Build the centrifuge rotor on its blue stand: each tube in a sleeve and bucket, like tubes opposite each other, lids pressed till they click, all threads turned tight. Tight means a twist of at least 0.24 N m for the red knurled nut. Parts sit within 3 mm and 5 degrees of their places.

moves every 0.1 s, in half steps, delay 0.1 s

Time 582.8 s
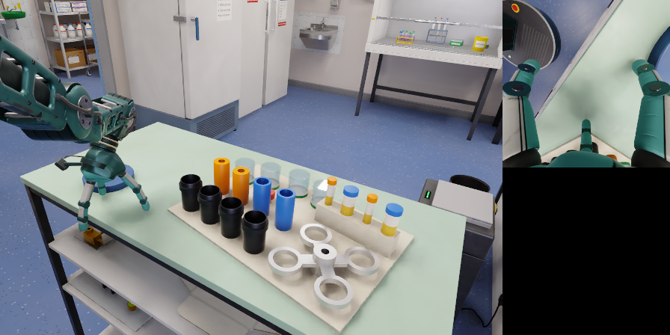C529 R418626425500600500542500591148t500416653i573542653m427542653e427548378

hold
R501500502500490500500t500506500i495497500m505497500
R501500506500474500500t500512500i490494500m510494500
R499496507500464500500t500511500i490494500m510494500
R497492503500460500500t500508500i491495500m509495500
R499488503500460500500t500506500i491495500m509495500
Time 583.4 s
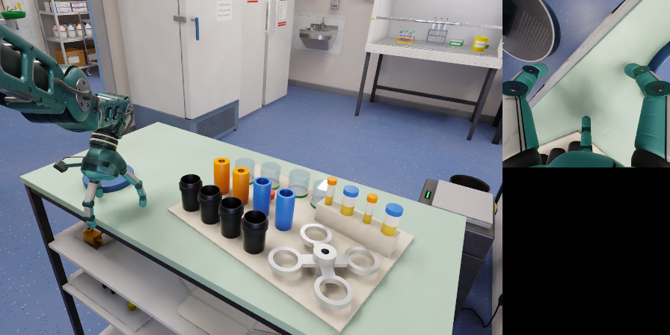C529 R418626426500600500519500598125t500429653i561535653m439535653e425541383

R500482504500462500500t500505500i491495500m509495500
R500484504500462500500t500506500i491495500m509495500
R499494503499462498500t500507500i491495500m509495500
R500496504499462498500t500508500i490494500m510494500
R499494507500462500500t500508500i490494500m510494500
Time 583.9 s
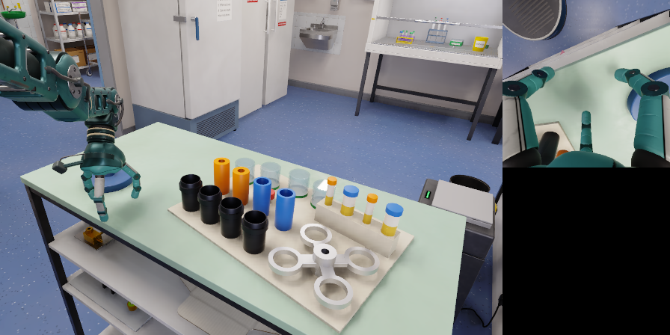C529 R418623427500600500482500598096t500439653i547527653m453527653e421536385

R498484512500462500500t500508500i490494500m510494500e488502497
R498472516500462500500t500508500i490494500m510494500e487508495
R499470518500462500500t500508500i491495500m509495500e487500499
R500474520502462499500t500510500i495497500m505497500e488488507
R498474520501462497500t500512500i497498500m503498500e486490502
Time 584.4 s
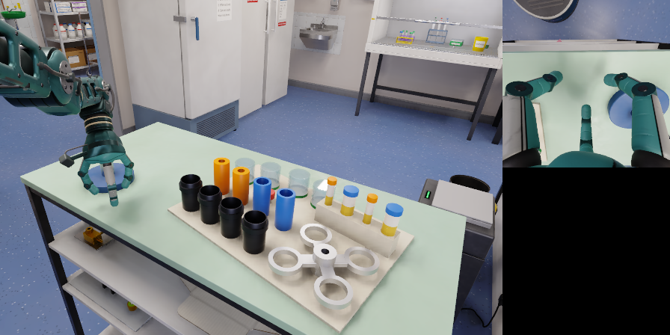C529 R418617431499600500448500585066t500453653i533519653m467519653e418536385

R498470520499462498500t500501499i497498499m503498499e487502495
R498460525500462500500t500509498i487492496m513492496e489498500
R497448534500462500500t500504500i500500499m500500499e488476507
R495434539500462500500t500508499i494497498m506497498e488466512
R496420541500462500500t500501501i506504502m494504502
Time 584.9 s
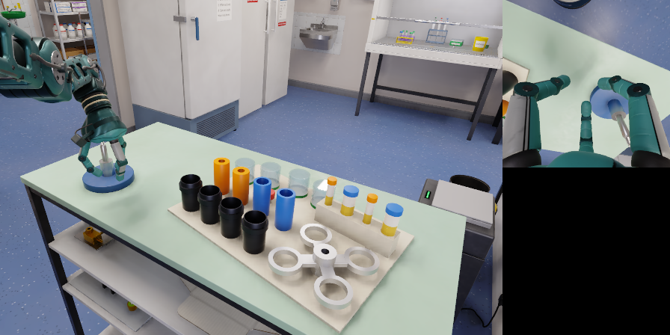C529 R417604439500600500421500561050t500464652i527516651m473516651e415531387

R497410543502462499500
R496410541502462499500
R496430530500462500500
R499456518500460500500
R499472518500460500500
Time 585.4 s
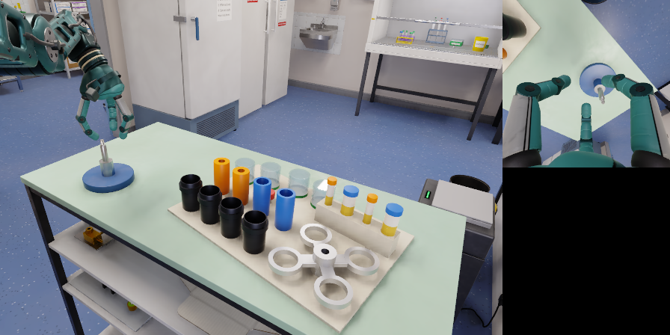C529 R416584448500600500404500528056t500464653i532518653m468518653e413527389

R497472529500462500500
R509476526500474500500
R528490510502488499500
R555504496504500498500
R580510487503504497500
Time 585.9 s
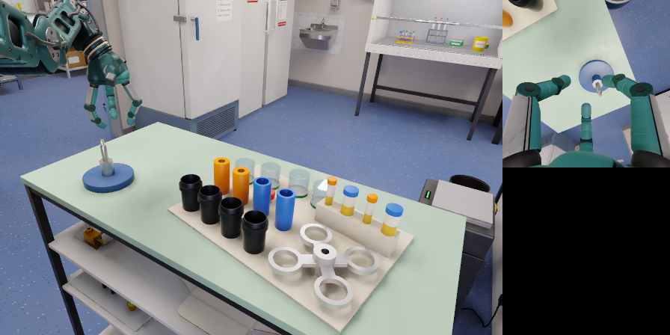C529 R422580452500600501400500509057t500464653i532518653m468518653e416528389

R596512485503504497500
R602512484506504498500
R600510485506504498500
R598510486503504497500
R599510488503504497500
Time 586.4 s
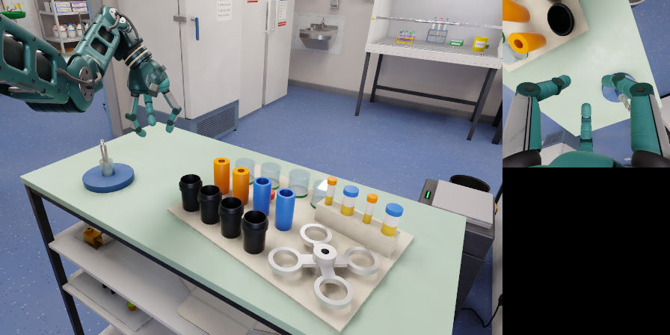C529 R449583449503600504401502513057t500464653i532518653m468518653e429540384

R600512485503504497500
R600512485505504496500
R600510485505504496500
R600510485503504497500
R600512485503504497500
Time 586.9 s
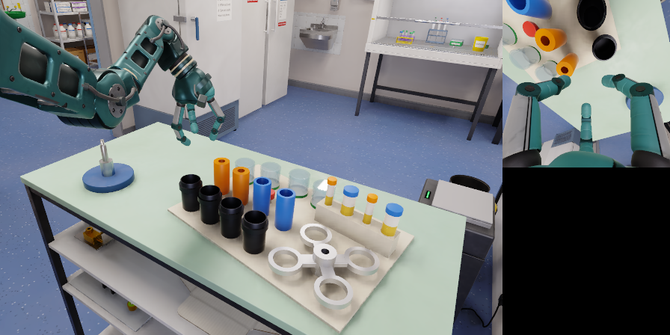C529 R477586445506600507401504516057t500464653i532518653m468518653e443543380

R598510486505504496500
R598510486505504496500
R584508488503504497500
R560506492503502497500
R532502497
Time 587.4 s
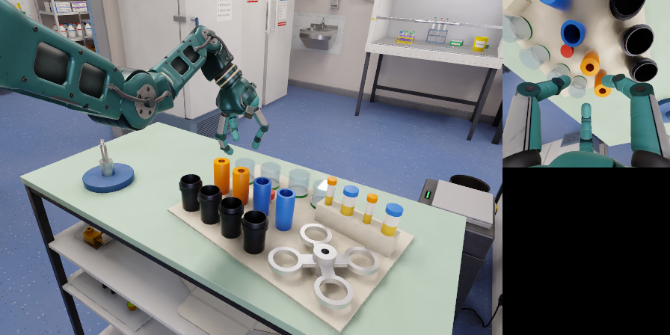C529 R501588441508599510402506520057t500464653i532518653m468518653e455541378

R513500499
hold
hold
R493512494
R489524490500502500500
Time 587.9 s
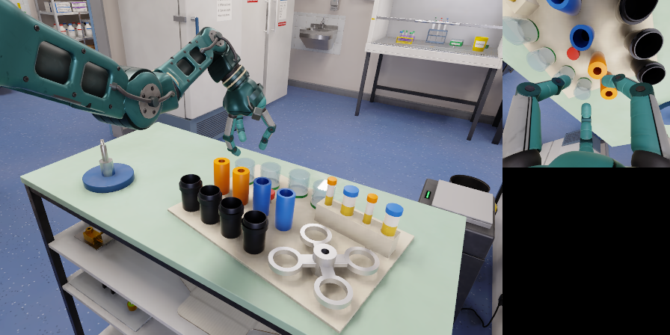C529 R502589441509599511402507520057t500464653i532518653m468518653e455542377

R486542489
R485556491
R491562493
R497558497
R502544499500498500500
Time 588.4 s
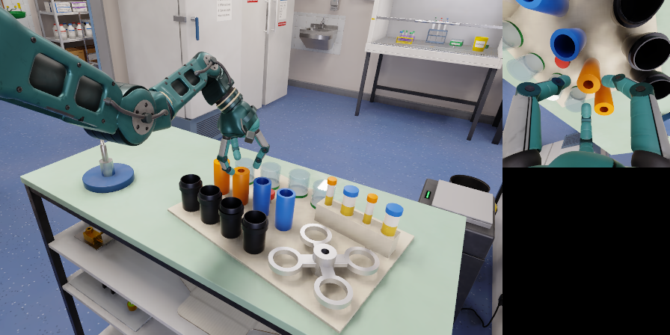C529 R499604439509599510402507520057t500464653i532518653m468518653e453546375

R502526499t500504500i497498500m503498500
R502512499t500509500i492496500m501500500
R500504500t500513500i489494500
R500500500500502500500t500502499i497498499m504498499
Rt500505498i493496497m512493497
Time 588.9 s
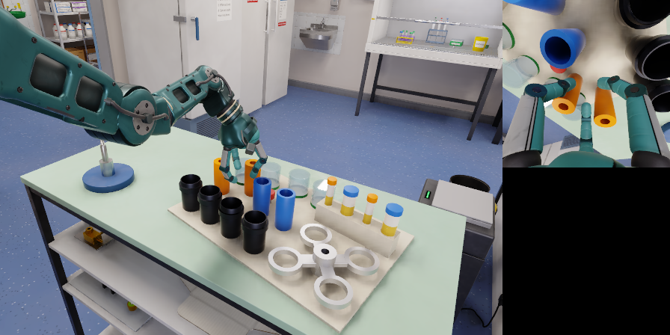C529 R499607439509599510402507520042t500474653i523513653m470517653e453546375

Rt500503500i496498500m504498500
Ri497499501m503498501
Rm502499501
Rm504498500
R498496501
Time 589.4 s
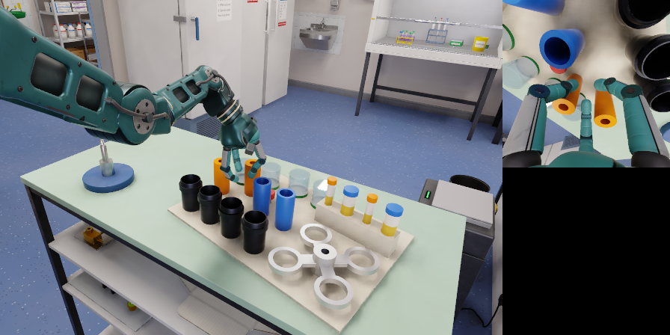C529 R499607439509599510402507520031t500477653i520512653m478513652e453546375

R501486502500498500500
R502474504500494500500t500497500i503501500m498501500
R505466507500486500500t500496500i503502500m497502500
R508466509500478500500t500497500i502501500m498501500
R511474515500472500500t500494500i506503500m495503500
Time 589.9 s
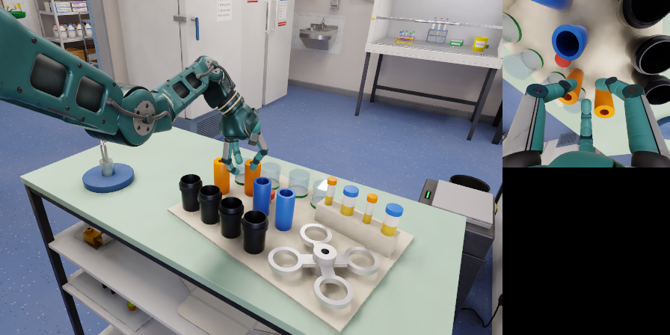C529 R500600440508599511401507510036t500474653i523513653m477513652e454547374

R512484519500468500500t500498500i502501500m498501500
R513492520500466500500t500493500i506504500m494504500
R515496520500466500500t500493500i507504500m493504500
R514498518502466499500
R512498519502466499500
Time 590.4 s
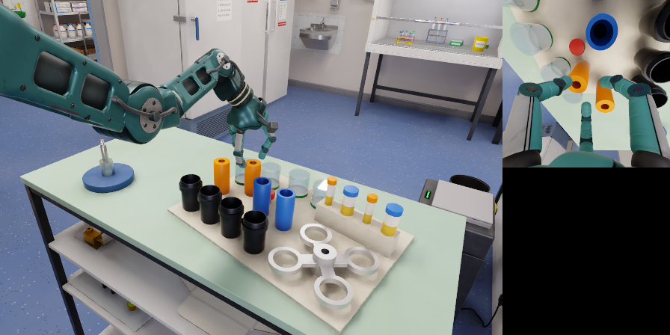C529 R504598446504599513403507479055t500464653i531518653m469518652e457545374

R512500517500466500500
R512500517500468500500
R509500516502476499500
R507498510502484499500
R503500503
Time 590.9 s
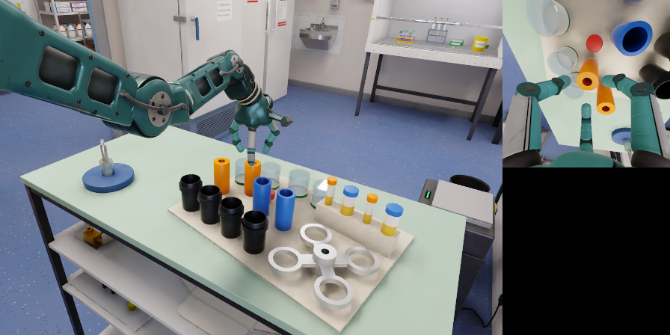C529 R506598450501599514411507455057t500464653i532519653m468519652e460542375

R501500502501498502500
R500500500
hold
R500502500
R497510499
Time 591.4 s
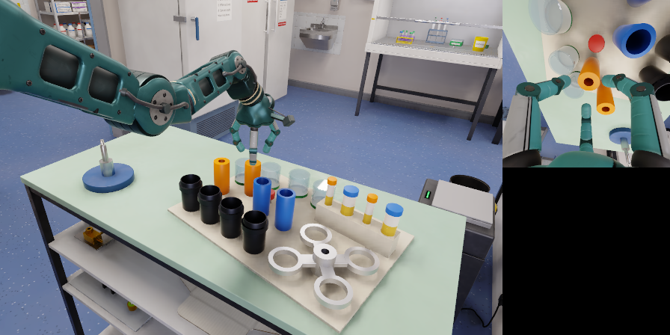C529 R506598450500599514411507454057t500464653i532519653m468519652e461542375

R497520499
R499534498
R500538500
R500532500500498500500
R501520502t500503500i497498500m502499500
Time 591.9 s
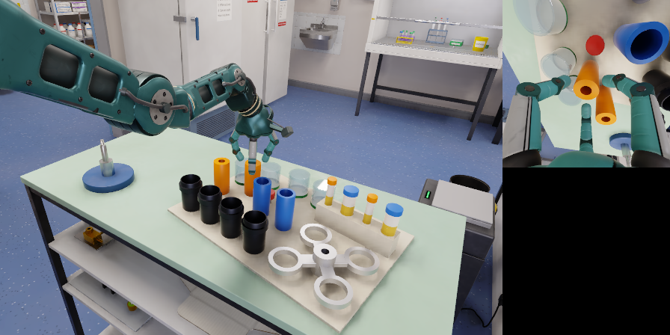C529 R506606449500599514412506453057t500464653i532519653m468519652e461541375

R501510502t500509500i492496500m507496500
R500502500t500513500i489494500m510494500
R499500498500502500500t500506500i491495500m510494500
Rt500503500i499500500m504498500
Rt500504498i495497498m503498499
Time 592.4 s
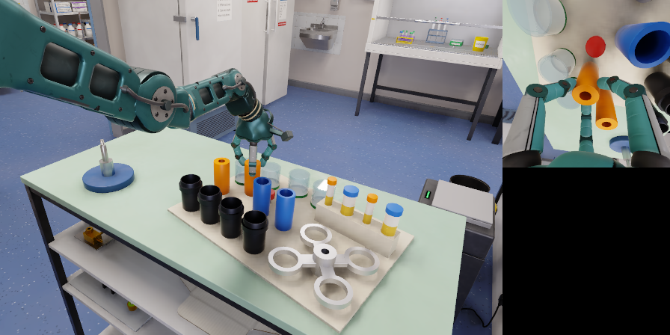C529 R506607449500599514411507454039t500473653i525514654m476514653e461541375

Rt500510496i489494495m508495496
Rt500511496i487492494m510494495
Rt500509497i488493495
R500496500
R500482500t500510496i488493495m511494495
R499462498
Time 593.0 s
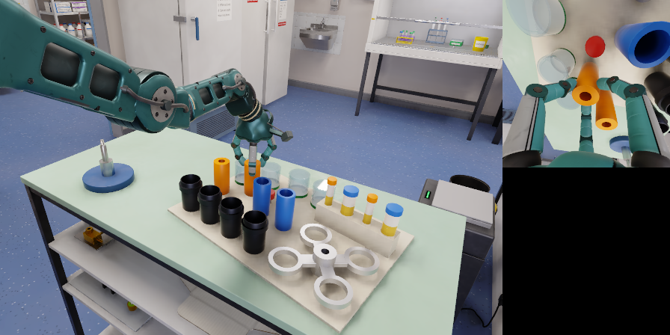C529 R506607449500599514411506454037t500474652i524514652m476514652e461541375

R492436491
R482416477500498500500i487492494m512493495
R466418458500494500500t500512496i485491494m513492495
R452432440501492502500t500513495i484490493m515491494
R440454426499492503500t500514495i483490492m515491493
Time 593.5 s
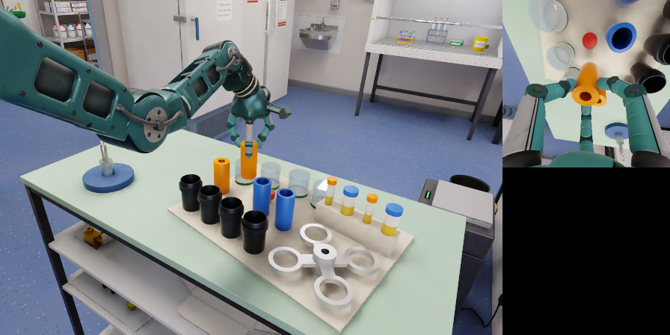C529 R501588443500599515413507452037t500475652i524514652m476514652e457552368

R435470421497492503500
R435482419497492503500
R436488423499492503500
R453496442498494501500
R471502464
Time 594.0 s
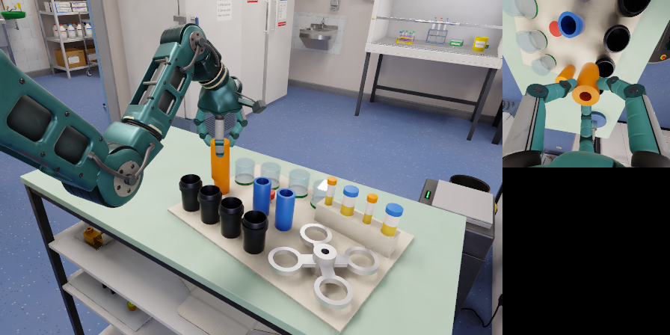C529 R484582422498599515416507446037t500475652i523514652m476514652e448566355

R486506482
R495504493
R499500498499498503500
hold
hold
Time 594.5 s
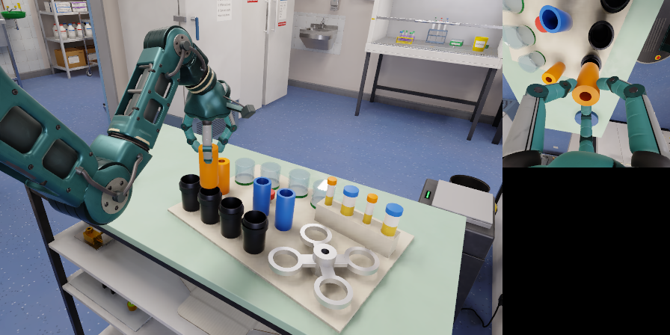C529 R481582419497599514417505444037t500475652i523514652m476514652e447567353

hold
R507508495507500510500
R514516492513500520500
R518520490514500522500
R516518491510500518500
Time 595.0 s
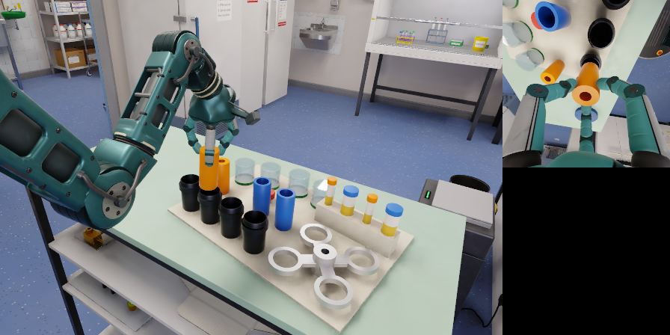C529 R483585418488597520417501445037t500475652i523514652m476514652e451568349

R508512494507500510500
R501506497
R503502497
R507500495499500498500
R504500498495500493500
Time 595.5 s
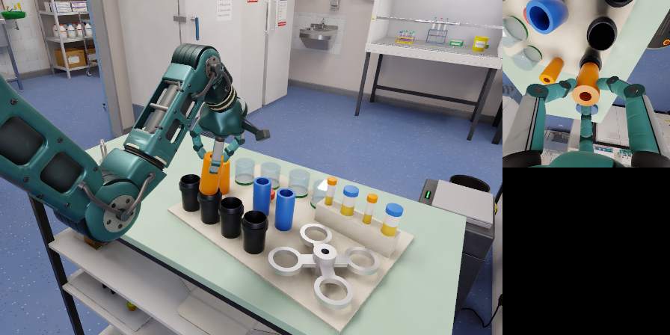C529 R485587417481595523417497444037t500475652i523514652m476514652e452569347

R494500502493500488500
R488502507491500484500
R482506510490500482500
R482512510491500484500
R486518508493500488500
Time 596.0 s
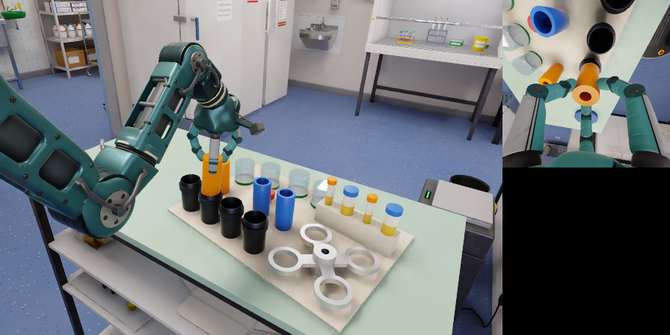C529 R483588418494598516417504444036t500475652i523514652m476514652e447569349

R493524505495500493500
R498532501
R500548500
R500558500
R500550500
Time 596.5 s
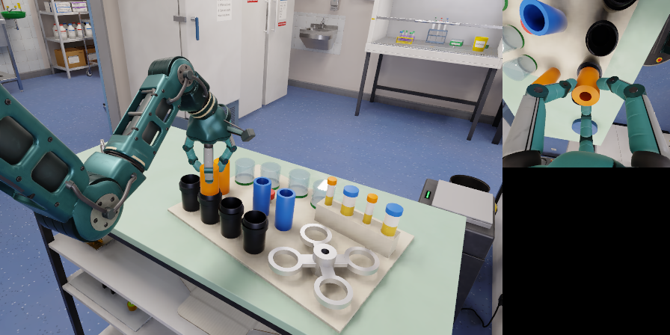C529 R481598419497599513417505444037t500475652i523514652m476514652e444571346

R499538498t500510496i487492495m512493495
R500520500t500503499i496497499m504498499
R500506500500498500500t500499500i501500500m499500500
R500502500t500499500i501501500
Rt500499500i502501500m499501500
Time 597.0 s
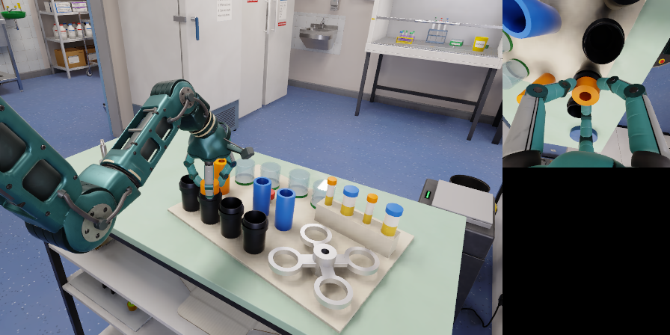C529 R481605419497599513418505443040t500473653i525514653m475514652e444572345

Rt500498500i502501500m498501500
Rt500493500i505503500m495503500
Rt500491500i508505500m493504500
Ri505503500
Rm498501500
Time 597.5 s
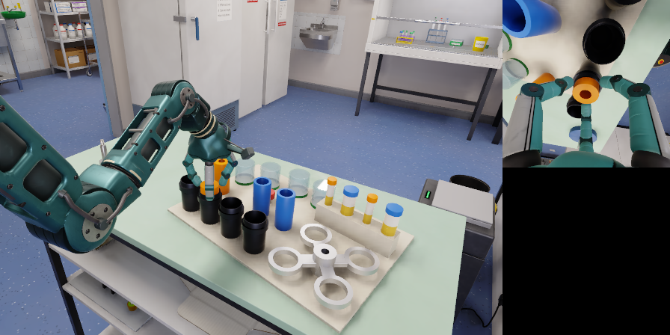C529 R481605419497599513418505443055t500465653i531518653m469518652e444572345

R500494500
R500480500
R504460500t500501500i499499500
R515440500
R536434502499500498500t500502500
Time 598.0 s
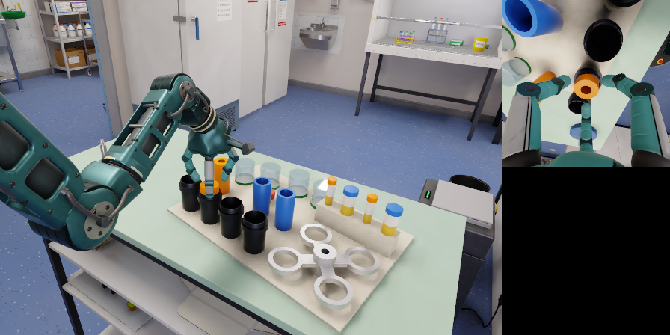C529 R482599419497599513418505443057t500464653i532518653m468518652e445571347

R560444502498502496500t500505498i494497498m506497498
R578460503498502496500t500503500i498499500m501499500
R591478504498502494500t500503500i496498500m503498500
R597490504498502494500t500504501i497498501m502499501
R599500503498502494500t500504500i496498500m503498500
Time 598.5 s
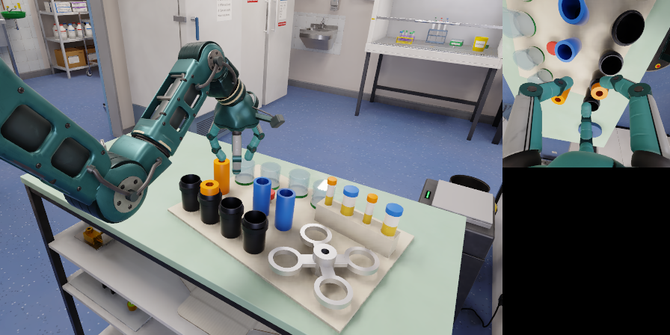C529 R502588420501599512417507444048t500468652i528516652m471517652e457563355

R599506503499500492500t500504500i496498500m504498500
R599508503499500492500t500503500i497498500m504498500
R597510504499502494500m504498500
R598510505499502494500t500504499i495497499m504498499
R597510504499502492500t500500499i499500500m501499500
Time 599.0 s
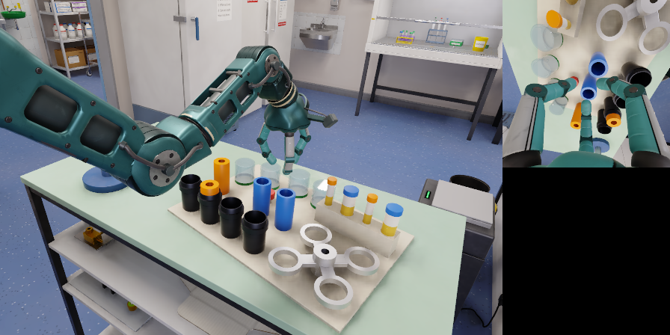C529 R529590420506599509417510445037t500474653i523513652m476514652e471552358

R597510504499502492500t500499500
R587508504499502492500
R563504503
R538504501
R515502500501500497500
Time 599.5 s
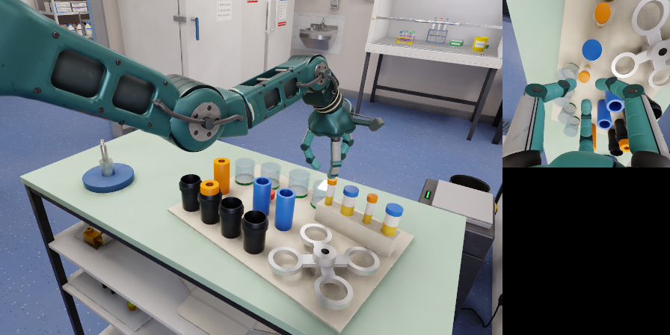C529 R551592421511599507417513446036t500473652i522513652m477513652e483537362

hold
hold
hold
hold
R501510502
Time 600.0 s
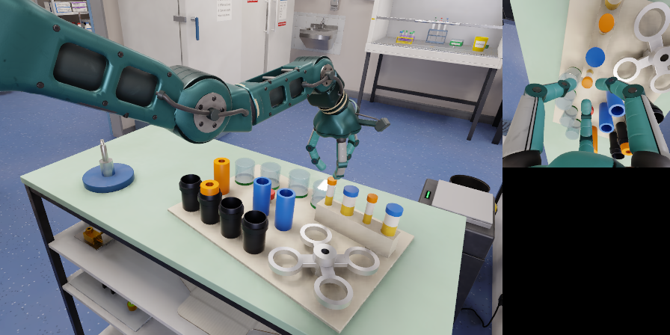C529 R552592421512599508417514446036t500473652i522513652m477513652e483538362

R502522504
R501534502
R500540500
R500532500
R500520500499498498500t500503500i498499500m502499500
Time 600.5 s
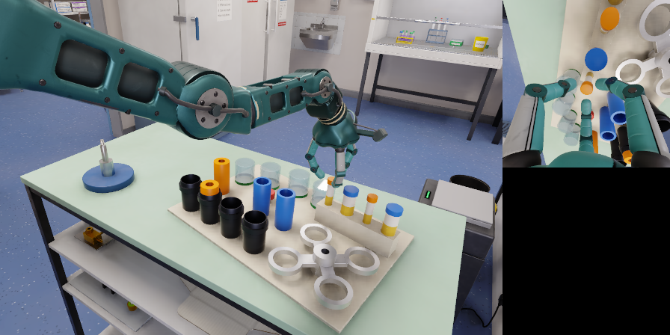C529 R552600421511599507417514446036t500473652i522513652m477513652e484535362

R500510500499500498500t500508500i493496500m507496500
R500504500500502500500t500512500i490494500m510494500
Rt500511500i491495500m510494500
Rt500503499i495497498m504498498
Rt500505496i491495494m508496495
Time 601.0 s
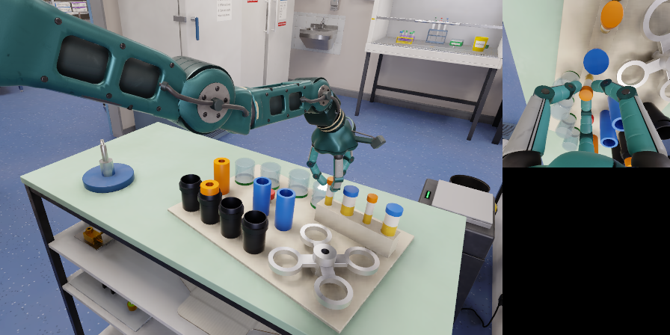C529 R552601421512599507417514446019t500483653i515509654m484509653e484535363

Rt500509494i486492491m512493492
hold
Ri488493494
R498496501
R498480501
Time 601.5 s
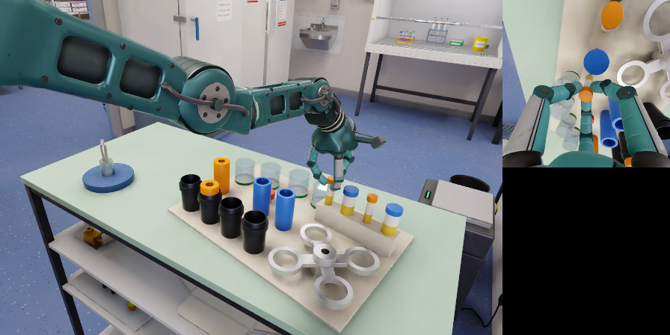C529 R552601421512599507417514446017t500484651i514508652m485509651e484535363

R500460500i488493493
R500432500
R499408498
R493398499
R487402499
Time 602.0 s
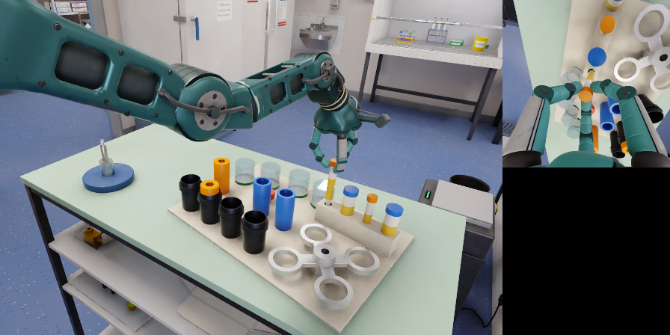C529 R552584421512599508417514446016t500484651i514508652m485508651e483537362

R467418499
R444436500
R419462498
R401480497
R394498496
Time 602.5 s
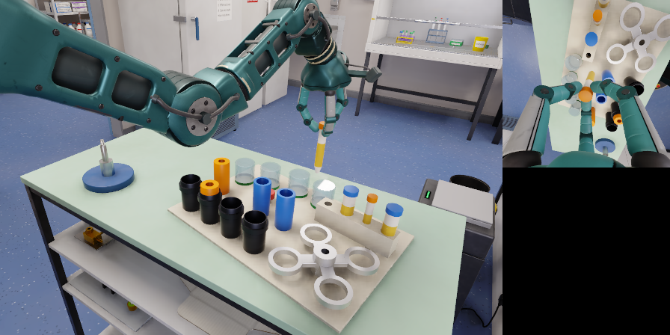C529 R538567421513599508417515446016t500484651i514508652m485508651e475544363

R394508498
R393514499
R394516498
R394518496
R394518498499502503500
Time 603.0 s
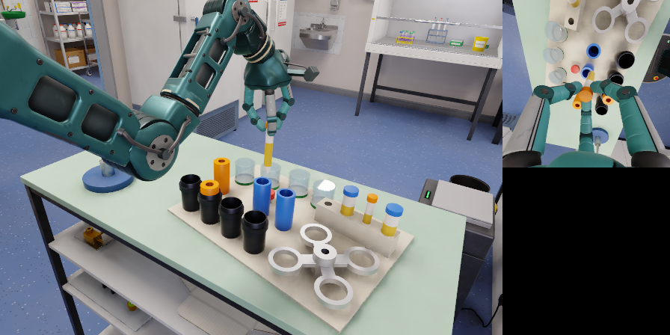C529 R509569420513599508417515446016t500484651i514508651m485508651e458557362

R393516499
R397516499
R420512497
R447508499
R474504500
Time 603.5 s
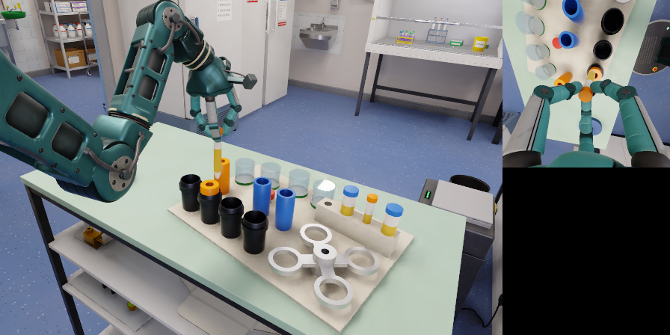C529 R483572419512599508416514447016t500484651i514508651m485508651e445563360

hold
R500500500
hold
R500502500
R500510500502500499500
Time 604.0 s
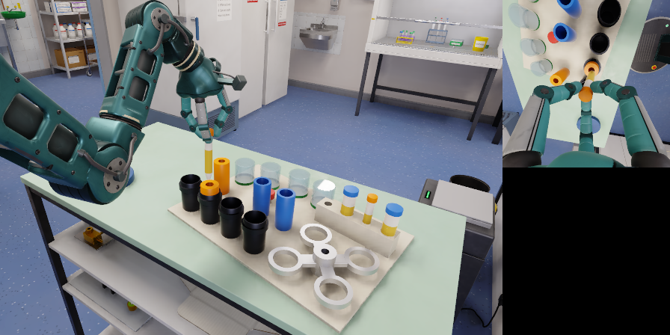C529 R481573419512599507416514447016t500484651i514508651m485508651e445563360

R500518500506500499500
R500522500
R500524500
R500530500
R500540500i489493494m511492494
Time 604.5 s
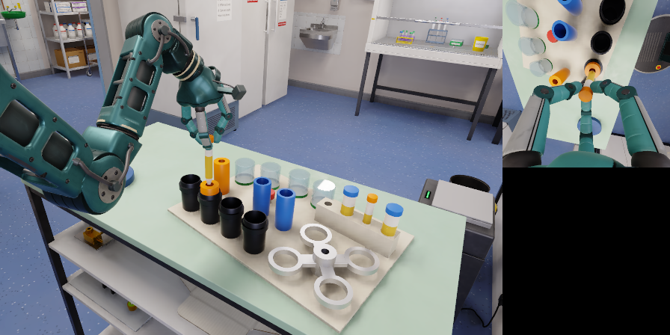C529 R481578419512599510416515447016t500484651i514508651m485508651e443566355

R500554500i489493494m511492494
R499566498i489493494m511492494
R500568500i489493494m511492494
R500564500i489493494m511492494
R499548498i489493494m511492494
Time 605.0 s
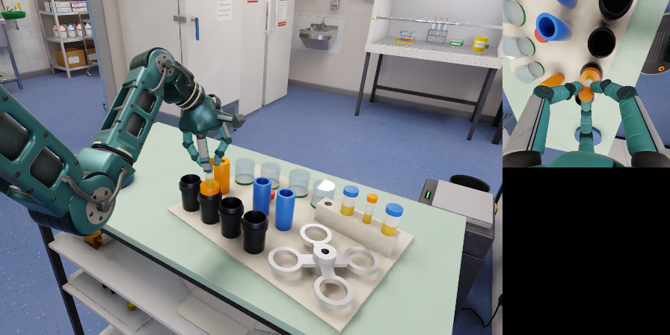C529 R481594419512599510416515447016t500484651i514508652m485508651e441571348

R500530500t500507497i492494496m508494496
Rt500502499i497498499m503498499
R500502500500498500500t500499500i501500500m499500500
Rt500499500
R500500500500498500500t500498500i501501500m499501500
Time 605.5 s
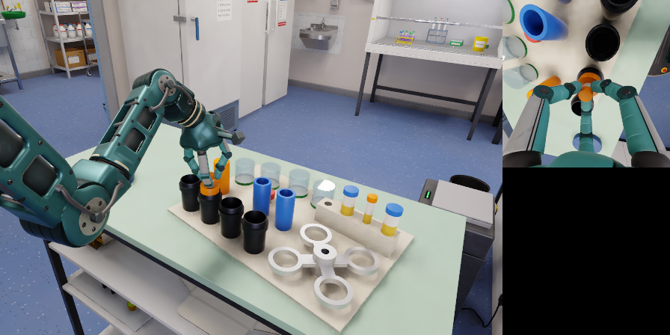C529 R481600419512599510417515447019t500482652i515509652m484509652e441572347

R500500500t500498500i502501500m498501500
Rt500494500i506503500m495503500
Rt500494500m495503500
Rt500495500i505503500
R500498500
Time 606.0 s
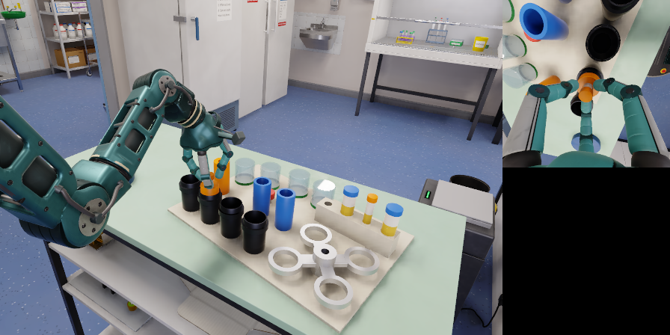C529 R481600419512599510417515446031t500476652i521512652m479512652e441572346

R500484500m498501500
R500466500t500499501
R504448500500502500500
R511438500500506500500t500497500i502501500m498501500
R523448499498512501500
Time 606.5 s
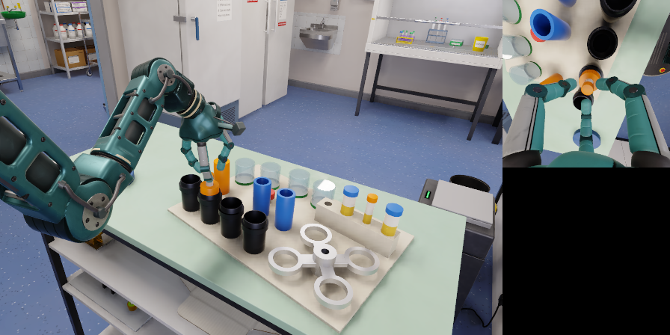C529 R482591419512599510416516447036t500474653i523513652m477513652e442570351

R538468497497520503500t500497500i503502501m498501501
R552490495496528506500t500496500i504502500m496502500
R562506493496532506500i503502500m497502500
R567518493496534506500t500495500i505503500m495503500
R565522494496534506500t500498500i503501500m497502500
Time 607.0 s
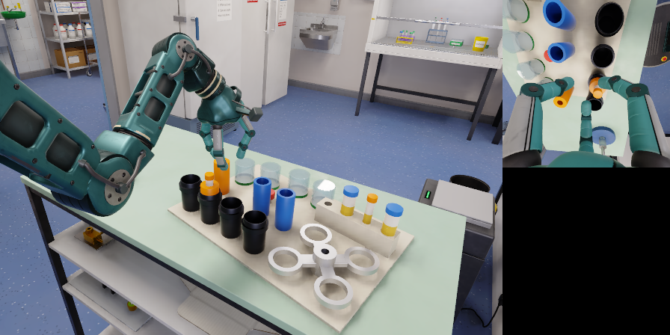C529 R495587418509599505406510468047t500468652i527516652m473516652e450563357

R564522492498534505500t500496500i504502500m496502500
R564522492498532505500
R565522494498532505500
R565522494500534504500
R565522494500534504500
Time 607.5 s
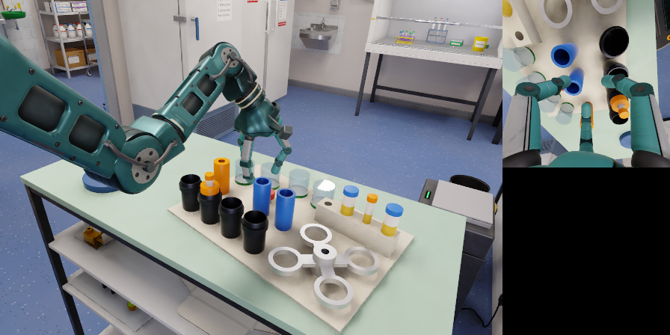C529 R512593416504600500400504499056t500463652i532518652m469518652e461555362

R562520493500532504500
R548514495502524504500
R531510495501516502500
R514506498500508500500
R503500501500502500500
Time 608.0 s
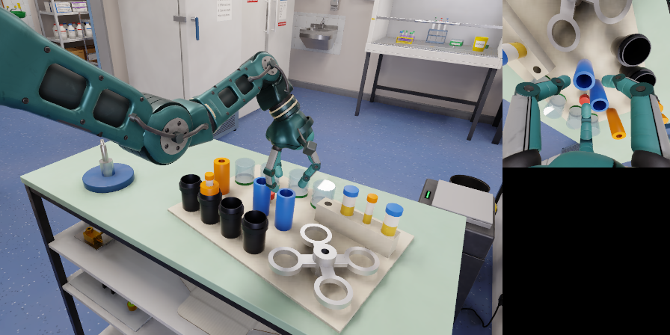C529 R525598414500600500402500522057t500463652i532518652m469518652e469547365

hold
hold
R500512500
R500522500
R499534498
